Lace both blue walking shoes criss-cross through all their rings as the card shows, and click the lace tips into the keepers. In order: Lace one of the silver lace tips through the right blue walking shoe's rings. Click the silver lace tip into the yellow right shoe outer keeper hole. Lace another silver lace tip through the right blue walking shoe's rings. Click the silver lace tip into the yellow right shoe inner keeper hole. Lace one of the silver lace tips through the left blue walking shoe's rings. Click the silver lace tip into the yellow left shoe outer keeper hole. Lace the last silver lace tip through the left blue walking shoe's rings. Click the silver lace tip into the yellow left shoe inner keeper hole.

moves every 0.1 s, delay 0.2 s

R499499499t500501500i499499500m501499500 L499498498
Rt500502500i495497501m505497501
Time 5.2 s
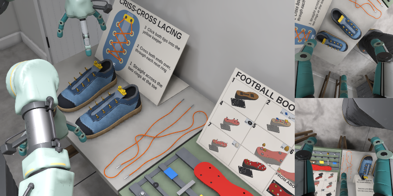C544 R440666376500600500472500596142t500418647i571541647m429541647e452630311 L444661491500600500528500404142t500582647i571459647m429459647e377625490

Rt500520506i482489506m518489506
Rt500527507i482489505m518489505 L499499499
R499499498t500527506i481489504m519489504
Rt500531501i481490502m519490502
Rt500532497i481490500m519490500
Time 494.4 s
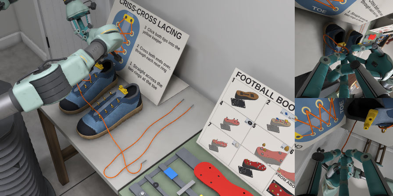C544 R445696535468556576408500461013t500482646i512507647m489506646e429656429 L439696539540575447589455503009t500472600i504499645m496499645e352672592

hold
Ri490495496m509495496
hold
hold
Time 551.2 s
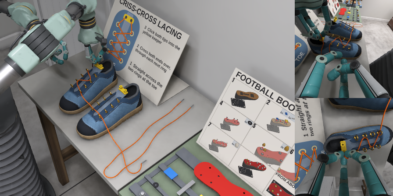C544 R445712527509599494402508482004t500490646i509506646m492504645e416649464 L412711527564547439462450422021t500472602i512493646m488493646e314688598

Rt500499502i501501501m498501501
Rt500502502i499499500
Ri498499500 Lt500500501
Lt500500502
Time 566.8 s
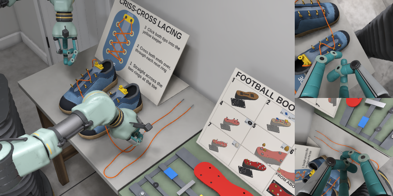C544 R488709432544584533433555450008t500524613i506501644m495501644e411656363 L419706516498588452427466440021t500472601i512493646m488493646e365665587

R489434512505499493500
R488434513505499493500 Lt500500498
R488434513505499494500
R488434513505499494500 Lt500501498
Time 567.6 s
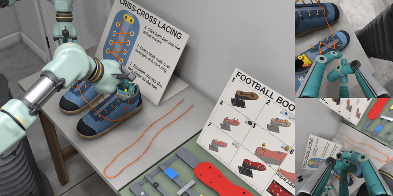C544 R482668440554572543443569456008t500524613i506501644m495501644e404642364 L419706516498588452427466440021t500472600i512493646m488493646e365665587

R491452508504499495500 Lt500500501
R492460507503499496500
R494469505502500497500
R495476504502500497500 Lt500500498
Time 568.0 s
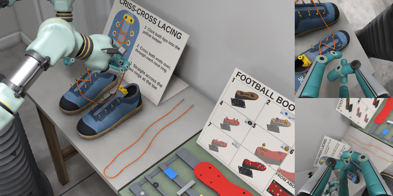C544 R479649443559566547448576460007t500524613i506501644m495501644e401635366 L419706516498588452427466440021t500472601i512493646m488493646e365665587

R496484502
R497489501
hold
Lt500500501
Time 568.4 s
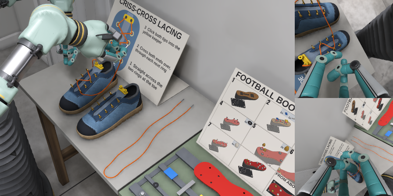C544 R478638445562562549452579462008t500524613i506501644m495501644e400632368 L419706516498588452427466440021t500472600i512493646m488493646e365665587

hold
Lt500500502
hold
hold
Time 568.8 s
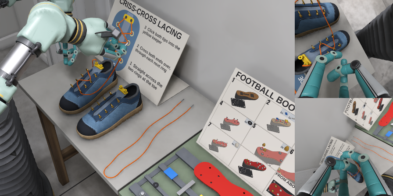C544 R477637445562562549452579462008t500524613i506501644m495501644e399631368 L419706516498588452427466440021t500472601i512493646m488493646e365665587

hold
Lt500500498
hold
hold
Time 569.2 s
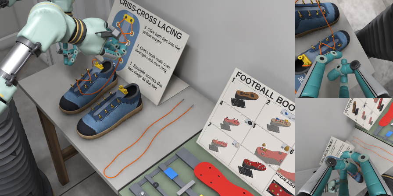C544 R477637445562561549452579462008t500524613i506501644m495501644e399631368 L419706516498588452427466440021t500472602i512493646m488493646e365665587

R495498499499499500500
R490498496498498501500
R479498492496496504500 Lt500500501
R467498486494493507500 Lt500500502
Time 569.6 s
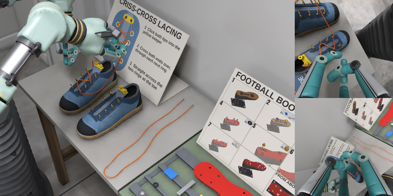C544 R477637445562562549452579462008t500524613i506501644m495501644e399631368 L419706516498588452427466440021t500472600i512493646m488493646e365665587

R455498484492490509500
R447498483490487510500
R444503489489487511500
R443509498488487511500 Lt500500498
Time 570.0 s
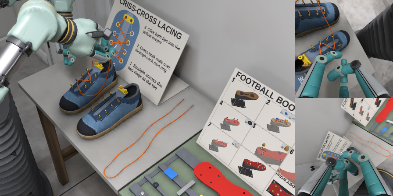C544 R468637441555568549450573454007t500524613i506501644m495501644e396630365 L419706516498588452427466441021t500472602i512493646m488493646e365665587

R446516509488488510500
R448523519489489509500e496491505
R452529526490490508500
R455533530490491507500
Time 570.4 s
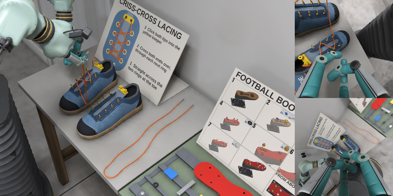C544 R450640439539580547450561438008t500524613i506501644m495501644e391628363 L419706516498588452427466440021t500472601i512493646m488493646e365665587

R458537533490493507500 Lt500500501
R461540534491495507500 Lt500500502
R464543534491497506500
R467545533492499506500 L499498500
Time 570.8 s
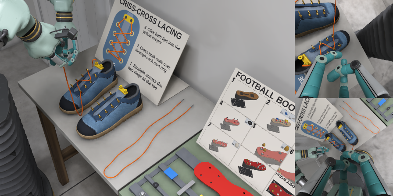C544 R436649447528587541453550428008t500524613i506501644m495501644e392626366 L419706516498588452427466440021t500472600i512493646m488493646e365665587

R470547532492500505500e516494529 L501496498
R473549530494501505500e517496530 L504495495t500500498
R475552528496503504500 L508498491
R478554525499505503500 L511504489
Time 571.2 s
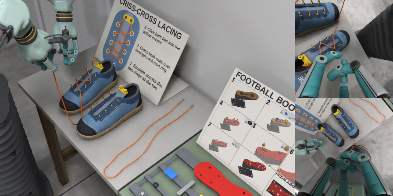C544 R423666460520593532451538421008t500524613i506501644m495501644e396624374 L419706516498588452427466440021t500472602i512493646m488493646e366665587

R480557523501507503500 L512511488
R483558521502508502500 L510517490
R485558521503509502500 L506518493t500500501
R487558522504509501500 L503517496t500500502
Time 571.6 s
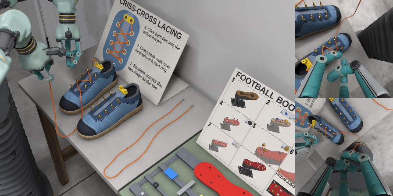C544 R416684469518594528446533423008t500524613i506501644m495501644e403624383 L423707513498588452427466441021t500472600i512493646m488493646e369665584

R489557525505509501500e524516538 L501514498
R492555528504509501500e525518545 L501513498
R497549533504509501500e524520549 L500509499
R503542537503507501500e523523550 L500506499t500500498
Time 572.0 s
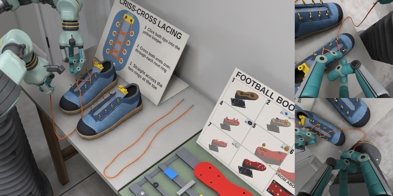C544 R412704476519594529438535430007t500524613i506501644m495501644e411629393 L425713512498588452427466440021t500472602i512493646m488493646e371669583

R508531538503505501500e518521545
R511520536502503500500e513517538
R511511531
R509504525
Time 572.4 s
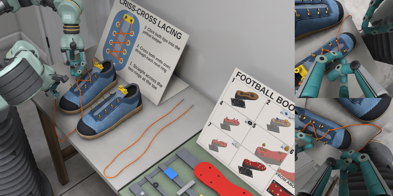C544 R413719488521593530432536436008t500524613i506501644m495501644e418635409 L425716511498588452427466440021t500472601i512493646m488493646e371670583

R507501519 Lt500500501
R505499514 Lt500500502
R503498510
R502498507
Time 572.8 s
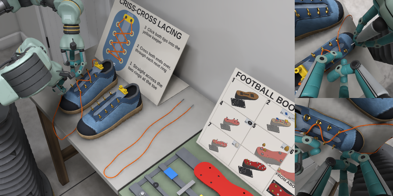C544 R417722498521593531431536438008t500524613i506501644m495501644e420638418 L425716511498588452427466441021t500472600i512493646m488493646e371670583

hold
Lt500500498
hold
hold
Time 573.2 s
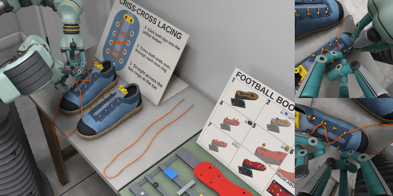C544 R418722501521593531431537438008t500524613i506501644m495501644e420638420 L425716511498588452427466441021t500472602i512493646m488493646e371670583

hold
hold
Lt500500501
Lt500500502
R500499498 L499499498
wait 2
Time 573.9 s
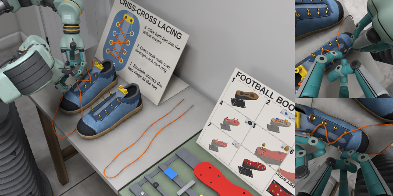C544 R418722501521593531431537438007t500524613i506501644m495501644e420638420 L425716511498588452427466440021t500472601i512493646m488493646e371670583

L500499498t500500498
hold
hold
hold
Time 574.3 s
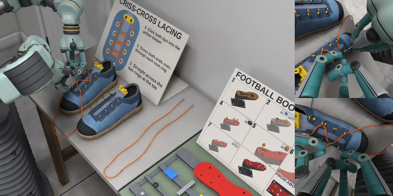C544 R418722500521593531431537438008t500524613i506501644m495501644e420639420 L425716511498588452427466441021t500472602i512493646m488493646e372671583

R499499499501500500500 L499499499501500500500
R499500499504499500500 L499499499503500503500t500500501
R500502498508497499500 L500500498507499506500t500500502
R501505497513495498500 L502501497511498509500
R502506496517493497500 L503502496513497511500
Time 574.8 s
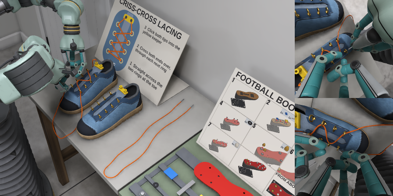C544 R418722501521592532431537438008t500524613i506501644m495501644e421639419 L425716511497588453428466440021t500472600i512493646m488493646e372670583

R502507497518493498500 L503501496512497510500
R501506498516493498500 L501501497508498507500t500500498
R501505499511495498500 L500499499505499504500
R500504500506497499500
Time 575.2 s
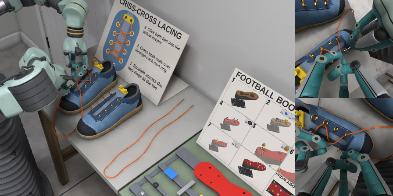C544 R419724500521585548436549441008t500524613i506501644m495501644e424646410 L426717511488593464433466434021t500472602i512493646m488493646e378665575

R500502501
hold
Lt500500501
Lt500500502
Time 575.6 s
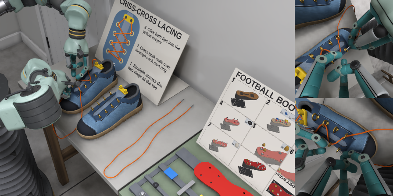C544 R419726501520580557440556443008t500524613i506501644m495501644e426653405 L426717510485594468435466432021t500472600i512493646m488493646e379663573

Lt500500502
hold
hold
R500498501501500499500 Lt500500498
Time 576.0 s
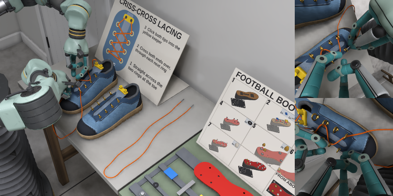C544 R419726501520580557440556443007t500524613i506501644m495501644e426653405 L426717510485594468435466432021t500472602i512493646m488493646e379663573

R501497502502500498500e500500501
R502497503503499497500
R502497503504499496500
R502497503504499495500
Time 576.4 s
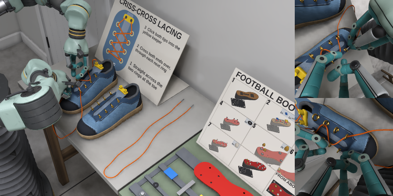C544 R420726501520579558440557444008t500524613i506501644m495501644e426653405 L426717510485594468435466432021t500472601i512493646m488493646e379663573

R502497503505499495500 Lt500500501
R502497503504499496500 Lt500500502
R501497502503499497500
R500498501
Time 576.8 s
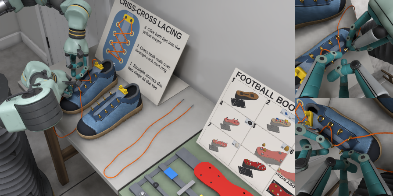C544 R421725502523575561444562445008t500524613i506501644m495501644e427654404 L426717510485594468435466432021t500472601i512493646m488493646e379663573

R499498500501500499500
Lt500500498
hold
hold
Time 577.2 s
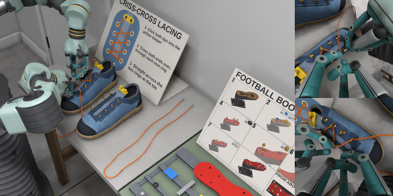C544 R421725503525573563446565446008t500524613i506501644m495502644e427656404 L426717510485594468435466432021t500472602i512493646m488493646e379663573

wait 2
L497502497t500500501
R500499500 L495504495t500500502
L493508492
L493509491499500499500
